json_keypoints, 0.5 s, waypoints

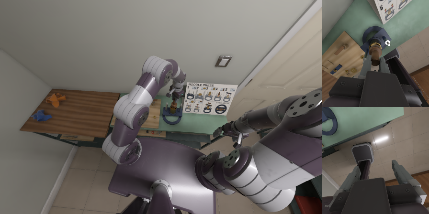R 258 -294 331, 0 0 -100, 0 -100 0, 94. L 489 19 273, -1 0 -100, -66 -76 1, 25. Camera 9 14 933, 51 12 -85, 23 -97 0
{"right": {"points": [257.9, -293.5, 451.4, 257.7, -236.6, 331.4, 257.7, -350.6, 331.4]}, "left": {"points": [490.7, 19.1, 393.2, 474.6, 1.9, 273.4, 504.0, 35.7, 273.0]}}

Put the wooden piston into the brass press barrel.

{"right": {"points": [257.9, -293.3, 451.4, 257.8, -236.5, 331.3, 257.8, -350.5, 331.4]}, "left": {"points": [487.9, 19.1, 358.4, 475.8, 6.6, 238.2, 499.7, 34.1, 238.5]}}
